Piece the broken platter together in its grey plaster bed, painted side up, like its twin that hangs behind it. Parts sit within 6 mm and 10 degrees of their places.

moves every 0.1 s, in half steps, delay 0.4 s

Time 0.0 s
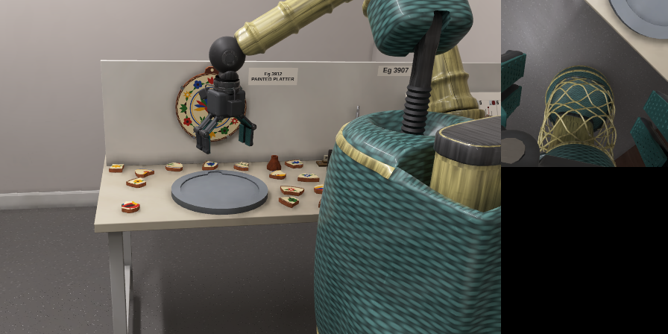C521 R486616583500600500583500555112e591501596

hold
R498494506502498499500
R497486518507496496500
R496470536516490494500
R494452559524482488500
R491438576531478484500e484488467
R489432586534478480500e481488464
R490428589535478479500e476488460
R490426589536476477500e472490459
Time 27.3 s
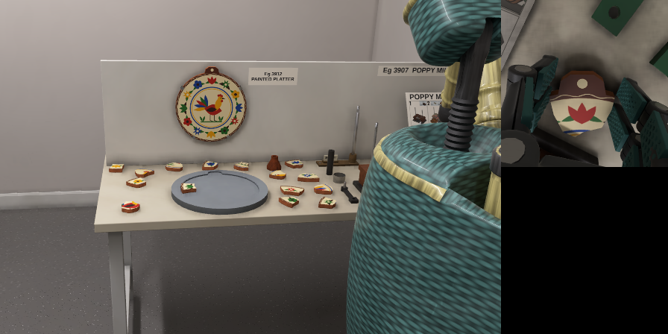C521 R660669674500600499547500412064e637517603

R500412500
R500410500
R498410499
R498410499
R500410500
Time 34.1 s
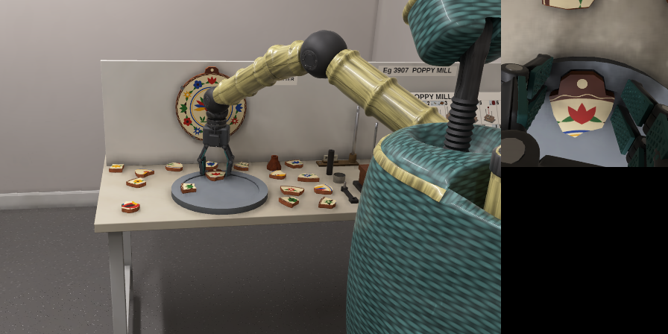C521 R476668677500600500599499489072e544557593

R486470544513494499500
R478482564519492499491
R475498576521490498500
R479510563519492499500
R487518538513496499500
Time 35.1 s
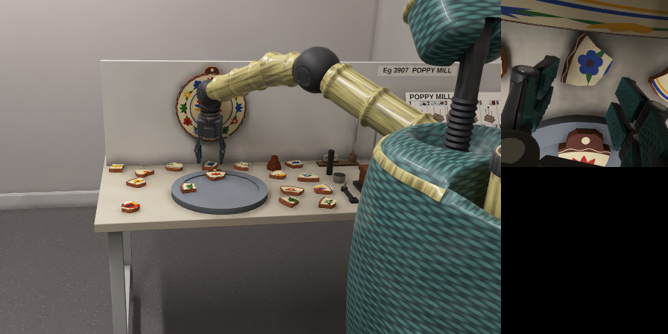C521 R470664694501599516600500497061e541568597

R499508502
R501520504
R501526504
R499524504
R500518500
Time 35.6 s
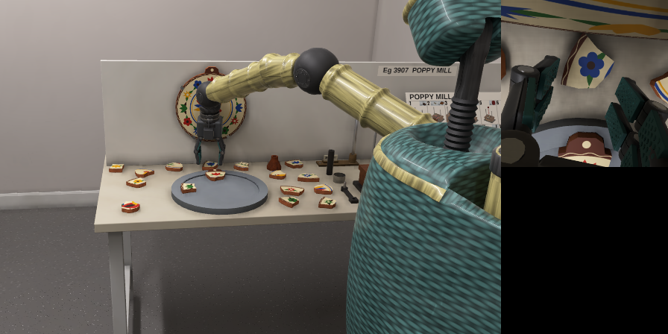C521 R469665695501599517600500497061e541568597

R500508500
R500500500500498500483
hold
hold
hold
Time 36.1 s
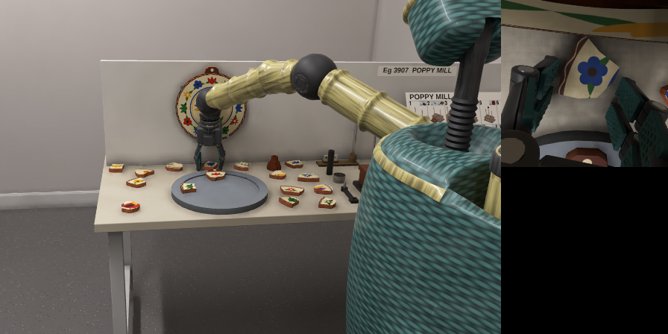C521 R470671695501599517600500497061e541572598

R500492500
R500480500500500500492
R499460496500502500500
R497440489500506500500
R491442464500520500500
R482466429498540499500e486454453
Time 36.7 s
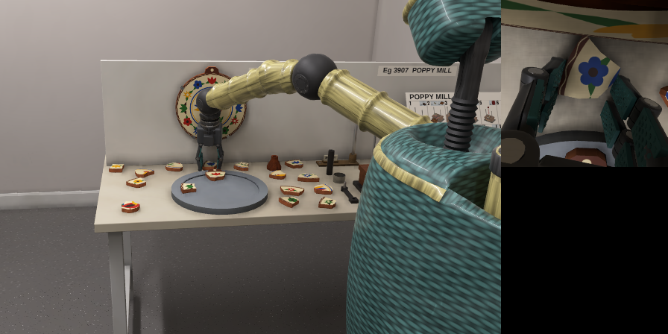C521 R470671695501599517600500498050e541572598

R475490402498552499500e488452453
R473498395498556499500e493456459
R476502400499556498500e495468467
R478508409501550498500e498476477
R482516431500538500500e504486493
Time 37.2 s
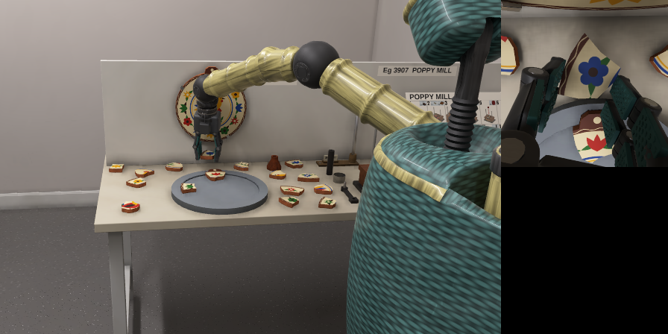C521 R468659687503599516598500481050e539562591

R492522462498520499500e509500513
R499520489498506499500e509506519
Re505504512
hold
hold
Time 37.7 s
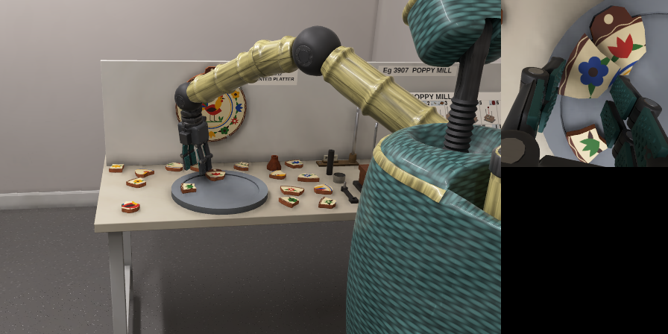C521 R462661662511598514579500438050e538554583

R498504499500502500500
R496508499e506506510
R498510499e510506515
R500510500e509504513
R500508500e504504507
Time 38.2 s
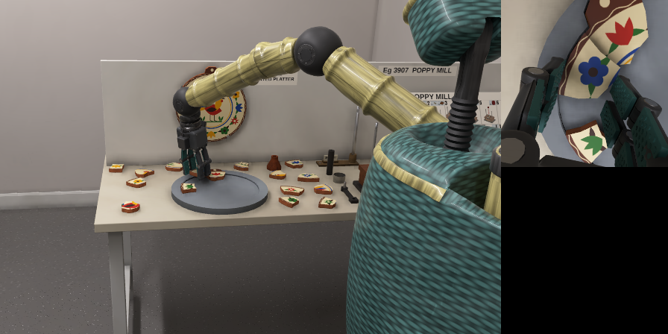C521 R461663661511599513577499436050e539554585

R500506500e501502502
Re501502502
hold
hold
hold
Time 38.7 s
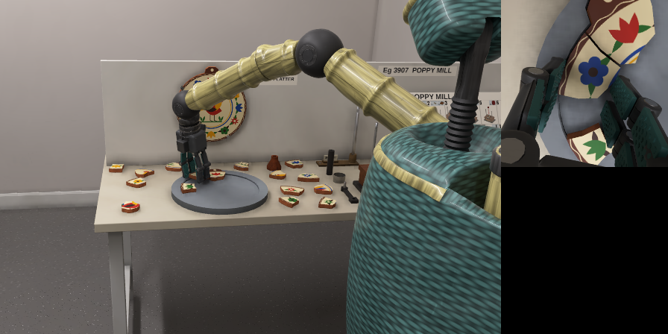C521 R461666661511599513577499436050e541556588

R502500501
hold
hold
R502498501500500500510
R502498501500500500506
R500500500
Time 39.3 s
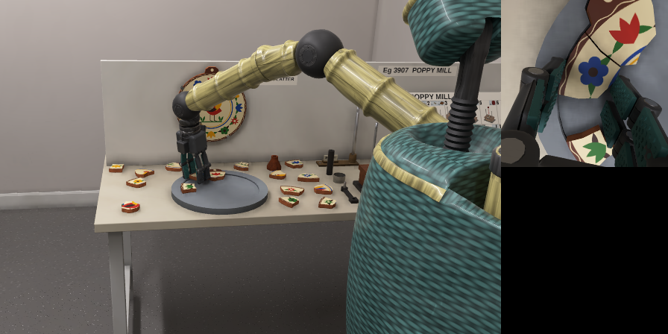C521 R461667661511599513576499436050e541556589

hold
R498498499
R496484505500496500500
R492472514499484502500
R475474539498456501500
